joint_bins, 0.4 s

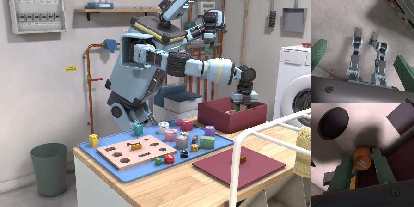R joints 111 39 -94 68 -90 83 -89, 618 -319 43, 0 0 -100, 89 46 0, 33. L joints 139 38 -82 125 -62 97 -90, 342 129 271, 0 0 -100, 0 -100 0, 110. Torso joints 419. Base. Camera 792 -1782 535, -37 88 -29, 92 39 0

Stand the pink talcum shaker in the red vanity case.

132 129 129 129 129 132 128 73 128 128 128 128 128 128 128 255 128 128 128 128
